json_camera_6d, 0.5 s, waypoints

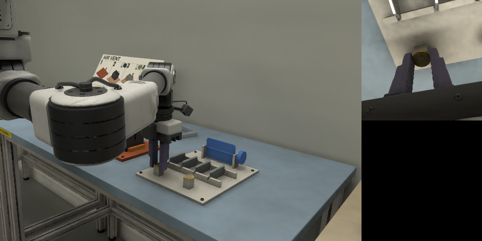R -57 111 800, -4 97 26, 76 19 -63, 24. Base. Camera 346, 4 -97 -25
{"arm": {"position": [-0.057, 0.111, 0.800], "rotation": [0.654, -0.172, 0.737, 0.756, 0.195, -0.625], "gripper": 0.024}, "base": [0.000, 0.000, 0.000]}

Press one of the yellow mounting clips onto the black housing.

{"arm": {"position": [-0.055, 0.060, 0.798], "rotation": [0.661, -0.164, 0.732, 0.749, 0.194, -0.633], "gripper": 0.000}, "base": [-0.001, 0.000, 0.000]}
